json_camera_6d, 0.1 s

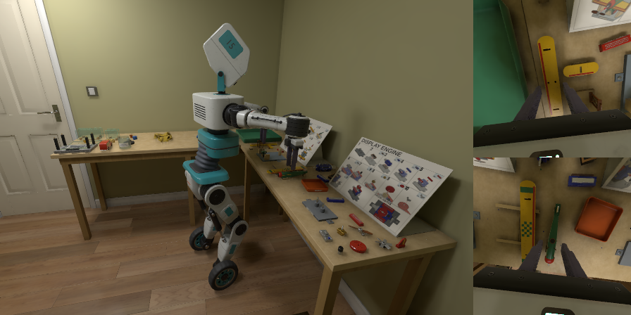R 308 46 1226, -2 93 36, 22 36 -91, 48. L 218 -137 1805, -2 93 36, 22 36 -91, 56. Base. Camera 563, 2 -93 -36
{"right": {"position": [0.308, 0.046, 1.226], "rotation": [0.975, -0.067, 0.212, 0.222, 0.358, -0.907], "gripper": 0.048}, "left": {"position": [0.218, -0.137, 1.805], "rotation": [0.976, -0.063, 0.208, 0.217, 0.359, -0.908], "gripper": 0.056}, "base": [0.000, 0.000, 0.000]}

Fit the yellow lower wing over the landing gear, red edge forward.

{"right": {"position": [0.308, 0.046, 1.226], "rotation": [0.975, -0.067, 0.212, 0.222, 0.358, -0.907], "gripper": 0.048}, "left": {"position": [0.219, -0.120, 1.811], "rotation": [0.976, -0.065, 0.207, 0.216, 0.359, -0.908], "gripper": 0.056}, "base": [0.000, 0.000, 0.000]}
